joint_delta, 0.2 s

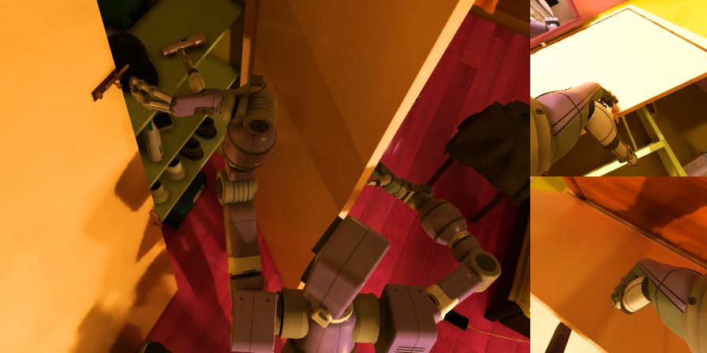R joints 95 61 -83 92 -162 -54 -27, 493 -125 1154, -44 87 21, 90 41 17, 0, tips 15 41 123, 22 51 125, 4 50 125, -12 51 122. L joints 131 12 -13 77 108 89 -82, 421 425 1650, 64 74 22, 76 -65 0, 96, tips 15 12 123, 21 -105 124, 4 -106 125, -13 -107 122. Torso joints 435. Camera -201 250 2366, 48 -6 -87, 4 -100 9

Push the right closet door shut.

R500501500502500501500500t501503499i500498499m500500500r500500500 L514508508467508479517500t500500500i500500500m500500500r500500500
